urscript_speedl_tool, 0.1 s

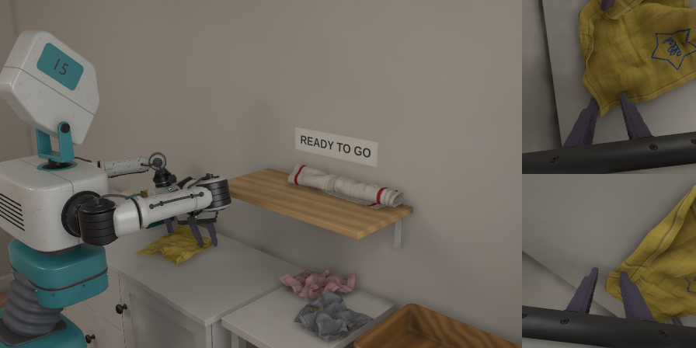R -191 771 1752, 18 90 40, -98 13 16, 40. L -325 771 1893, 22 97 -8, -69 9 -72, 40. Base. Camera 839, 0 29 96, 100 1 0

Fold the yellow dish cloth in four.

speedl(in_tool([0.000, 0.000, 0.000, 0.00, 0.00, 0.00]), a=5) # right
rq_move(175) # right
speedl(in_tool([0.000, 0.000, 0.000, 0.00, 0.00, 0.00]), a=5) # left
rq_move(175) # left
set_base([0.000, 0.000, 0.00])
